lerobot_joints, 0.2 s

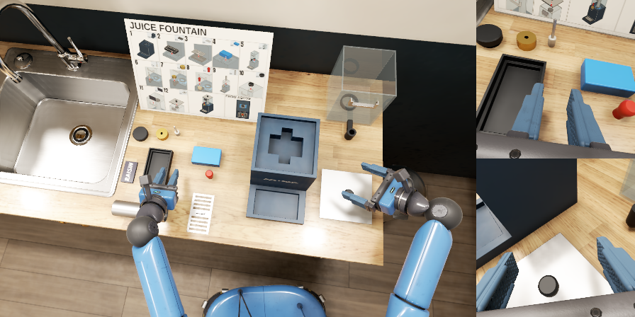R joints 26 6 98 52 -87 110, 550 -250 101, 53 62 -58, 76 -65 0, 94. L joints 17 1 98 29 -51 144, 610 289 69, 81 -14 -57, -18 -98 0, 30. Torso joints 792. Base. Camera 339 75 992, 32 1 -95, -5 -100 -2
{"right_j1.pos": 26.1, "right_j2.pos": 5.8, "right_j3.pos": 98.4, "right_j4.pos": 52.2, "right_j5.pos": -86.7, "right_j6.pos": 110.0, "right_grip.pos": 100, "left_j1.pos": 16.9, "left_j2.pos": 1.4, "left_j3.pos": 97.5, "left_j4.pos": 28.8, "left_j5.pos": -50.8, "left_j6.pos": 144.3, "left_grip.pos": 32, "t1.pos": 791.6, "forward.pos": 0.0, "left.pos": 0.0, "turn_left.pos": 0.0}

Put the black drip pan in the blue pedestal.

{"right_j1.pos": 26.1, "right_j2.pos": 5.8, "right_j3.pos": 98.3, "right_j4.pos": 52.3, "right_j5.pos": -86.7, "right_j6.pos": 109.9, "right_grip.pos": 100, "left_j1.pos": 16.9, "left_j2.pos": 1.7, "left_j3.pos": 97.6, "left_j4.pos": 28.6, "left_j5.pos": -51.1, "left_j6.pos": 141.8, "left_grip.pos": 32, "t1.pos": 791.6, "forward.pos": 0.0, "left.pos": 0.1, "turn_left.pos": 0.0}
